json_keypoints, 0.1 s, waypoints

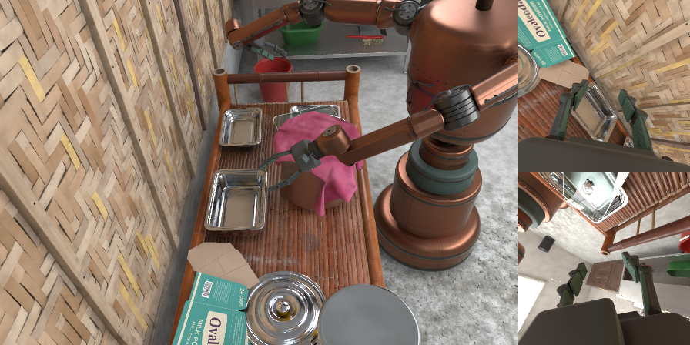R 265 -793 406, -70 24 -68, 14 -88 -45, 82. L 836 -212 410, 65 -53 -54, -22 -81 54, 71. Camera 1479 614 1468, -42 -57 -70, -75 65 -8
{"right": {"points": [348.8, -821.7, 487.1, 258.2, -748.0, 429.0, 272.2, -837.7, 382.7]}, "left": {"points": [757.6, -148.2, 475.0, 825.9, -248.9, 434.5, 845.7, -175.1, 385.7]}}

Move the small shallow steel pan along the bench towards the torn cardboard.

{"right": {"points": [348.6, -821.1, 457.2, 258.9, -747.3, 398.0, 272.9, -837.2, 352.3]}, "left": {"points": [757.7, -147.3, 442.5, 826.5, -248.0, 402.7, 846.4, -174.2, 353.8]}}
